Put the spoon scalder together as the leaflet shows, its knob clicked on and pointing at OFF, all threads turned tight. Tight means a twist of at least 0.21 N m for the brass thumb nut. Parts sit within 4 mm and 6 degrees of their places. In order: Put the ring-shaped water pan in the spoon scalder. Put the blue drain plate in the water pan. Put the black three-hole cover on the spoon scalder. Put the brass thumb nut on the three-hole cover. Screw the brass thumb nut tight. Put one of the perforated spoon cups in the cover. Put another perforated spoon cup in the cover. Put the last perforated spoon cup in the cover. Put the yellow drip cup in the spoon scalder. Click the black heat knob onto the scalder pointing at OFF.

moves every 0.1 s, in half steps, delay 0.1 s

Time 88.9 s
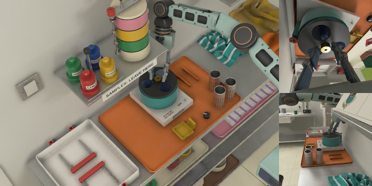C552 R491832527488588455596499472040e568761504

hold
R500502500
hold
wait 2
R500500500500500500483
hold
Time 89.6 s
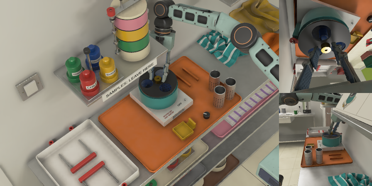C552 R491832527488589455596499471040e568761504

hold
hold
R497500501
hold
R497500501500504500492
R500498500501526503500
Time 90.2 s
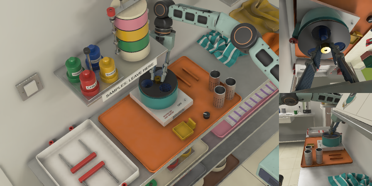C552 R491832527488589455596499472029e568761504

R503498499501548503500e583444530
R503496499499556502500
R501496498500558500500
R501496498500558500500
R502496497499560502500
